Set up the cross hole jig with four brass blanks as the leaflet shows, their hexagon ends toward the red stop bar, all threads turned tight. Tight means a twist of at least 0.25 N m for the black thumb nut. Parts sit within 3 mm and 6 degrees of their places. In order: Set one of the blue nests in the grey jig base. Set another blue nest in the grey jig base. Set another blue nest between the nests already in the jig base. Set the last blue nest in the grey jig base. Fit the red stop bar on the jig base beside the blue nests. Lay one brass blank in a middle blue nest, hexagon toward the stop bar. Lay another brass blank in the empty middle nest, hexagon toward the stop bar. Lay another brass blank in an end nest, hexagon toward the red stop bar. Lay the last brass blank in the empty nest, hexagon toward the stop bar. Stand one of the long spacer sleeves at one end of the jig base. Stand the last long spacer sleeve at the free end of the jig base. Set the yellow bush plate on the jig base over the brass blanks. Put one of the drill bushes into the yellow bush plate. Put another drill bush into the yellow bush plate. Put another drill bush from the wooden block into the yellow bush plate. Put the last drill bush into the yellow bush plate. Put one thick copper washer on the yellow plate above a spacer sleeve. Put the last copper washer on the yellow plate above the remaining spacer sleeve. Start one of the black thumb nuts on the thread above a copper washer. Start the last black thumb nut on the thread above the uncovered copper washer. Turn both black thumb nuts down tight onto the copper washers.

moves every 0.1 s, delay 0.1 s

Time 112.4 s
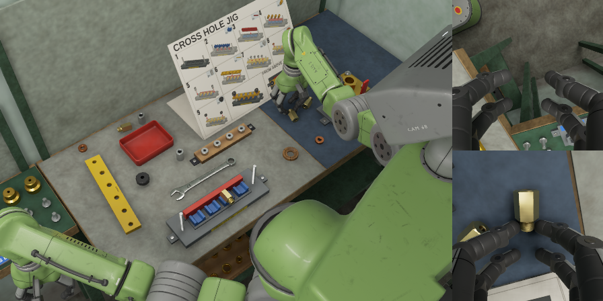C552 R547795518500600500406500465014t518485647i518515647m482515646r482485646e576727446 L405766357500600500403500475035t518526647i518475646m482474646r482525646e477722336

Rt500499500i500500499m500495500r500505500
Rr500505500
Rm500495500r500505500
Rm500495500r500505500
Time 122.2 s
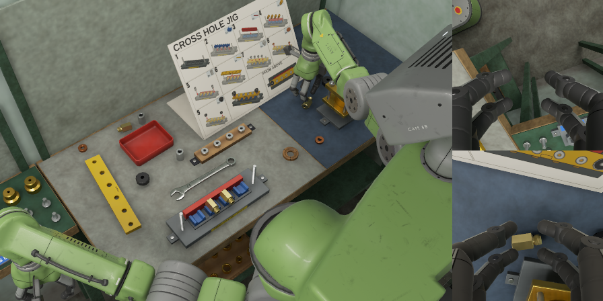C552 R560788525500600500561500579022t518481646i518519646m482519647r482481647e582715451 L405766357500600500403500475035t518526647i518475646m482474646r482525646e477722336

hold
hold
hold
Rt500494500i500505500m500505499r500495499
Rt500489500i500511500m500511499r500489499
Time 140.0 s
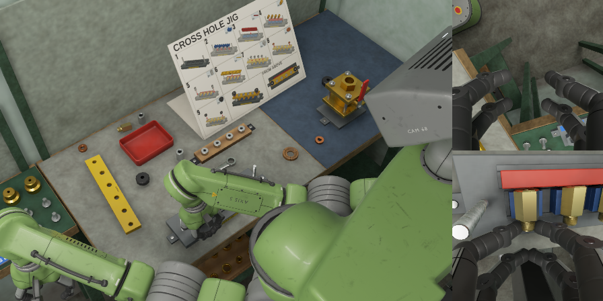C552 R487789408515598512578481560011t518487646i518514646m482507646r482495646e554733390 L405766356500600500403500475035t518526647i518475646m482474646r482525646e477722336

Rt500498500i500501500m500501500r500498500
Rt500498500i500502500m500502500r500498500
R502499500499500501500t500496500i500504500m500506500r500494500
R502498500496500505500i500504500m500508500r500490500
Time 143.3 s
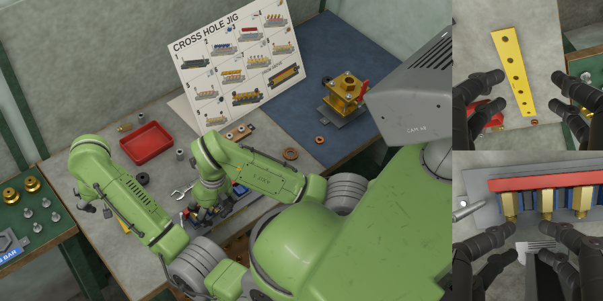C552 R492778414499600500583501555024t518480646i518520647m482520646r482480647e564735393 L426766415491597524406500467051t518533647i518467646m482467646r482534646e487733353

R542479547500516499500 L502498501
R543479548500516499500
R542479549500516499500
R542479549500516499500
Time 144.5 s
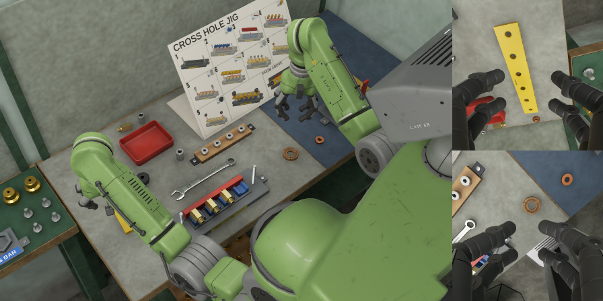C552 R546752476499600499599501487024t518480646i518520647m482520646r482480647e583716412 L427766417491596525406500467051t518533647i518467646m482467646r482534646e487733354

R541480546501516500500
R538483543501515500500
R531488535501512499500
R523494525501508499500
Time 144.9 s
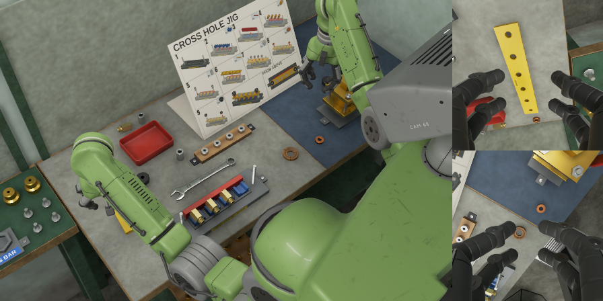C552 R564744497500600499593500463024t518480646i518520647m482520646r482480647e587707427 L427766417491596525406500467051t518533647i518467646m482467646r482534646e487733354

R513498514501505500500
R505498505
hold
R500499498
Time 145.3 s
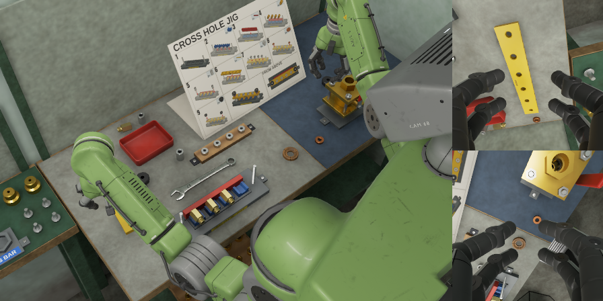C552 R567743501499600500591500459024t518480646i518520647m482520646r482480647e588706430 L427766417491596525406500467051t518533647i518467646m482467646r482534646e487733354

hold
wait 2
R499500498 L500500499
L499500499
hold
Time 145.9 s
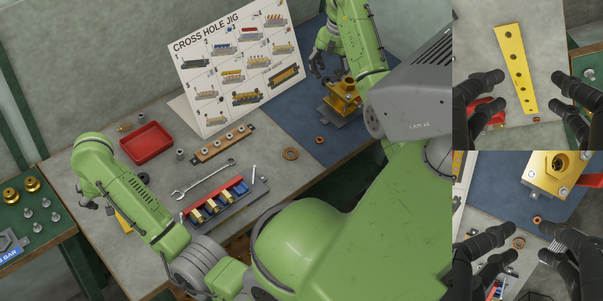C552 R567743500500600500591500459024t518480646i518520647m482520646r482480647e588707430 L427766417491596525406500467051t518533647i518467646m482467646r482534646e487733354

R500499498
L501499499
hold
B505501500
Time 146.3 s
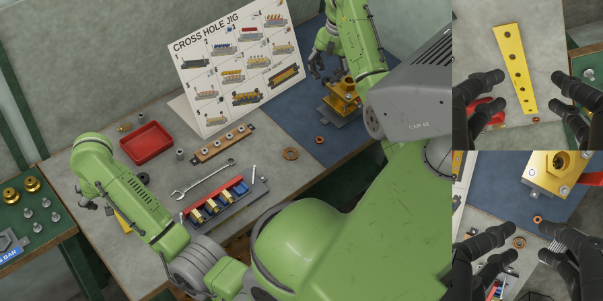C552 R567743500500600500591500459024t518480646i518520647m482520646r482480647e588707430 L426766417491596525406500467051t518533647i518467646m482467646r482534646e487733354

B515503500
B527506500
B536508500
B543509500
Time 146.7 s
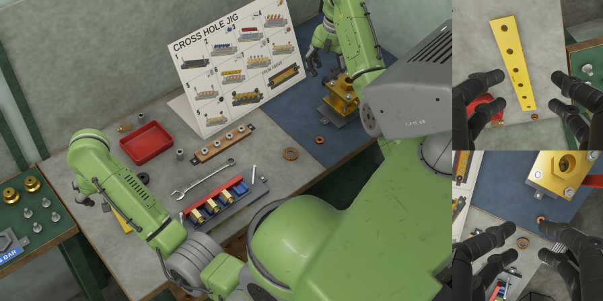C552 R564743503499600501591501459024t518480646i518520647m482520646r482480647e583707434 L423765420490596525406499467051t518533647i518467646m482467646r482534646e482733358

B545510500
B543509500
B538508500
B530506500
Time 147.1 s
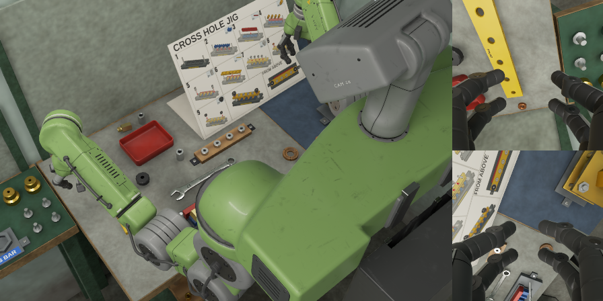C552 R547744517500600500591500459024t518480646i518520647m482520646r482480647e568707446 L406767434491597524406500467051t518533647i518467646m482467646r482534646e468733370

B519504500
hold
hold
hold
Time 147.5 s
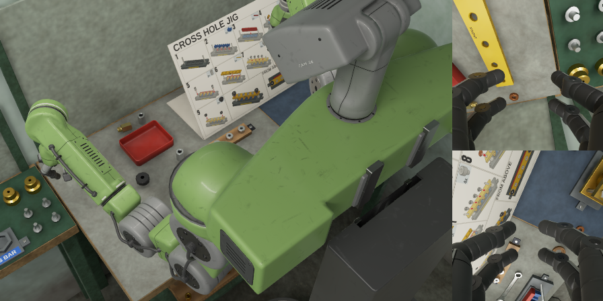C552 R540744522500600500591500459024t518480646i518520647m482520646r482480647e562707451 L400767439491597525406500467051t518533647i518467646m482467646r482534646e461733375

hold
hold
hold
hold
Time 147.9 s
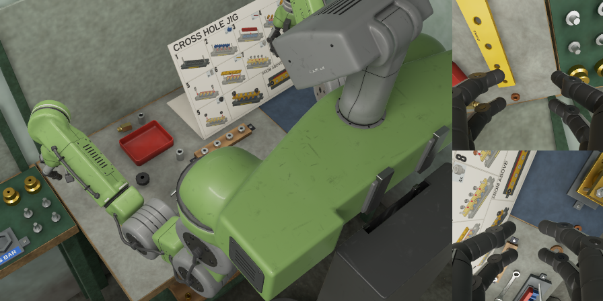C552 R541743521499600500591501459024t518480646i518520647m482520646r482480647e562707452 L401766438491596525406500467051t518533647i518467646m482467646r482534646e461733376

hold
hold
hold
L505503510502500501500
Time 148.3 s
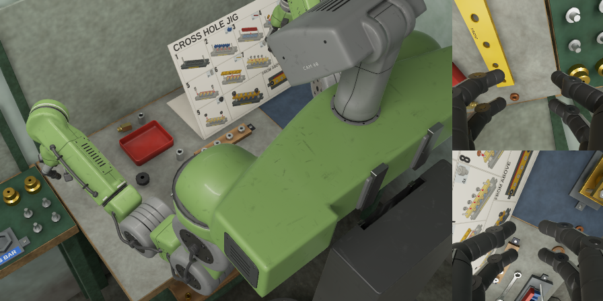C552 R541743522500600500591500459024t518480646i518520647m482520646r482480647e562707452 L400766439491596525406500467051t518533647i518467646m482467646r482534646e461733376

L509508524503499501500
L515513540505498502500
L519517552507498502500
L522519558508497503500
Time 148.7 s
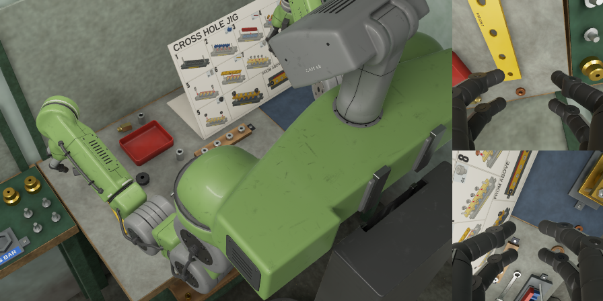C552 R541743522500600500591500459024t518480646i518520647m482520646r482480647e561707452 L405771451489595530406500465051t518533647i518467646m482467646r482534646e464735381

L524519559508497503500
L524519558508497504500
L524518559509498504500
L522517555508498503500
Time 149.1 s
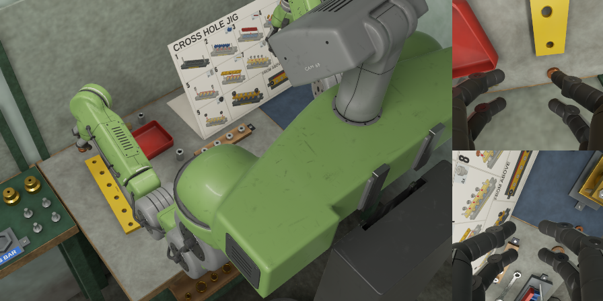C552 R541743522500600500591500459024t518480646i518520647m482520646r482480647e562707452 L413778474484591537408499461051t518533647i518467646m482467646r482534646e467736388

L519516549507498503500
L514512536506498502500
L510508523505499502500
L505504511
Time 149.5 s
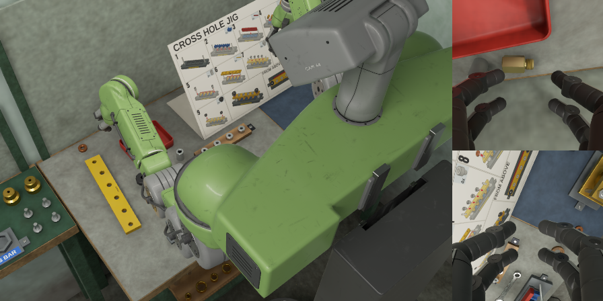C552 R541743522500600500591500459024t518480646i518520647m482520646r482480647e562707452 L422785495480587545409500459051t518533647i518467646m482467646r482534646e470732398

hold
hold
hold
hold
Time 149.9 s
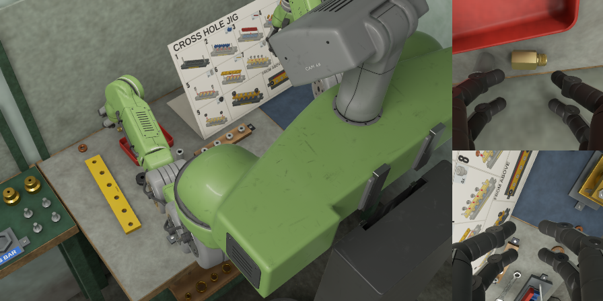C552 R541743522500600500591500459024t518480646i518520647m482520646r482480647e562707452 L423786499478586547409500459051t518533647i518467646m482467646r482534646e470731399

hold
hold
L499499498
hold
hold
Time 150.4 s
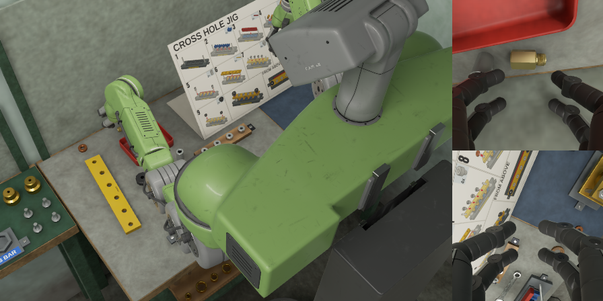C552 R541743522500600500591500459024t518480646i518520647m482520646r482480647e562707452 L422786499478586547409500459051t518533647i518467646m482467646r482534646e470731399

hold
L500504498
L500509498
L500512498
L500511499
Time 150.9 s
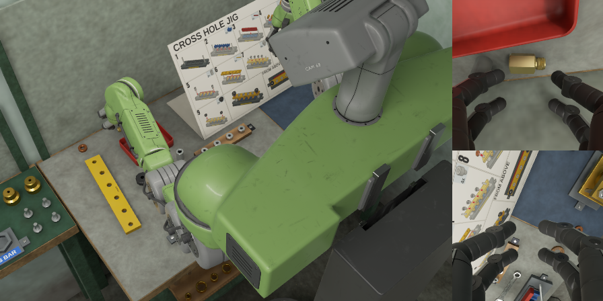C552 R541743522500600500591500459024t518480646i518520647m482520646r482480647e562707452 L422789498478586547409500459051t518533647i518467646m482467646r482534646e470732399

L500510498
L500506499
hold
hold
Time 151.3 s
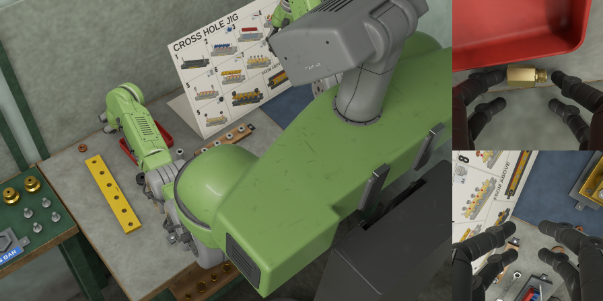C552 R541743522500600500591500459024t518480646i518520647m482520646r482480647e562707452 L422793499478586547409500459051t518533647i518467646m482467646r482534646e470731400

hold
L500499498
Lt500497500i500502500m500502500r500498500
Lt500492500i500508500m500508500r500492500
Lt500488500i500512500m500512500r500489500
Lt500490500i500512500m500512500r500489500
